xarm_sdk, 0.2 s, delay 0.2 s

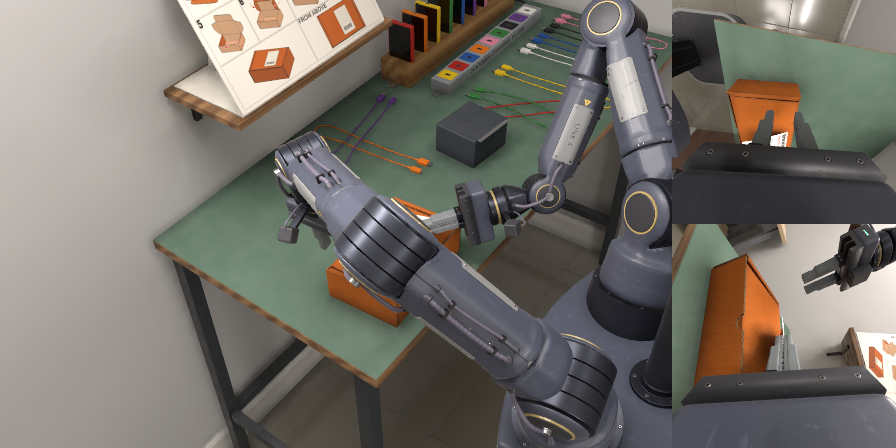R 431 -53 115, 71 68 -18, 24 1 97, 0. L 514 107 160, 1 -21 -98, 100 1 0, 28. Base. Camera -90 802 1054, 48 -56 -68, -80 -59 -8
right.set_servo_cartesian([431.1, -52.6, 115.3, 100.6, -9.3, 131.9])
right.set_gripper_position(1)
left.set_servo_cartesian([513.5, 107.1, 160.5, 179.8, 12.0, 90.4])
left.set_gripper_position(220)
base.move(0.0, 0.0, 0.0)

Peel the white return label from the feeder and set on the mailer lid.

right.set_servo_cartesian([422.5, -50.8, 90.6, 100.5, -9.3, 132.0])
right.set_gripper_position(0)
left.set_servo_cartesian([513.6, 107.1, 160.3, 179.8, 11.9, 90.4])
base.move(0.0, 0.1, 0.0)
